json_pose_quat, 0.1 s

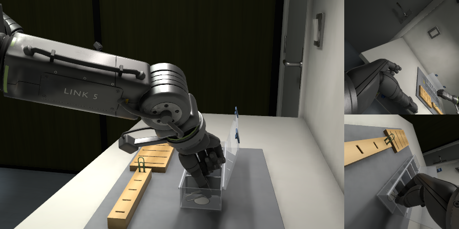R 658 -252 34, 37 -10 -92, 9 99 -7, 0, tips 13 33 105, 14 43 105, 6 37 57, -8 35 51, -18 34 46. L 400 286 128, 34 -94 -8, -85 -34 41, 81, tips 13 10 103, 18 -89 104, 3 -89 105, -11 -90 102, -24 -88 86. Base. Camera 641 -791 302, -7 97 -25, 100 7 -1
{"right": {"position": [0.658, -0.252, 0.034], "rotation": [0.190, 0.040, 0.980, -0.043], "gripper": 0.000, "thumb": [0.013, 0.033, 0.105], "index": [0.014, 0.043, 0.105], "middle": [0.006, 0.037, 0.057], "ring": [-0.008, 0.035, 0.051], "little": [-0.018, 0.034, 0.046]}, "left": {"position": [0.400, 0.286, 0.128], "rotation": [0.497, 0.678, -0.288, 0.459], "gripper": 0.081, "thumb": [0.013, 0.010, 0.103], "index": [0.018, -0.089, 0.104], "middle": [0.003, -0.089, 0.105], "ring": [-0.011, -0.090, 0.102], "little": [-0.024, -0.088, 0.086]}, "base": [0.000, 0.000, 0.000]}

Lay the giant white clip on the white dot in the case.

{"right": {"position": [0.658, -0.252, 0.050], "thumb": [0.013, 0.028, 0.105], "index": [0.013, 0.050, 0.106], "middle": [0.006, 0.037, 0.058], "ring": [-0.008, 0.035, 0.052], "little": [-0.018, 0.033, 0.046]}, "left": {"position": [0.399, 0.286, 0.128]}}
